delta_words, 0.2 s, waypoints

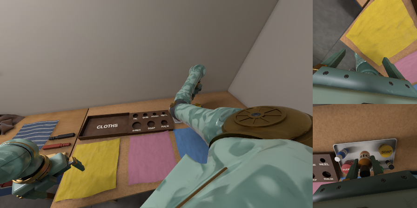R 240 488 578, 0 100 0, 95 0 32, 35. L -340 467 89, 0 100 0, 74 0 67, 110. Base. Head -43 43. Camera 602, 0 68 73, 100 0 0

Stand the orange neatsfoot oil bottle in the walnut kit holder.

R left 15 up 32 near 4 tipaway 0 close 4 L right 0 B500500500 E500500
